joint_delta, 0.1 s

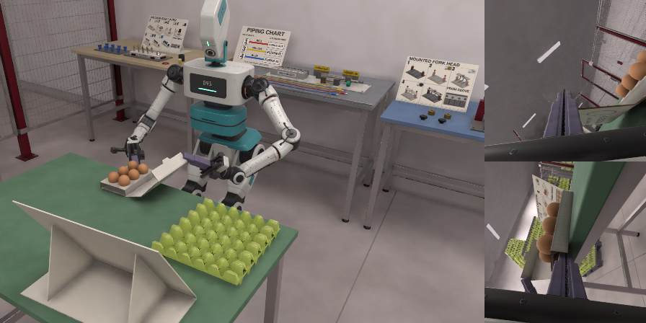R joints 26 24 -34 86 -76 17 20, 641 -40 803, 71 71 -1, -1 0 -100, 2. L joints 46 49 -71 83 -117 -49 -52, 641 203 926, 72 -48 51, 0 -73 -69, 2. Torso joints 222. Base. Camera 1798 1010 1613, -80 -39 -45, -46 89 4

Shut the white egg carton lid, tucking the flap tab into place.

R501500499500500501500498 L552537496567479618445498 B500500500
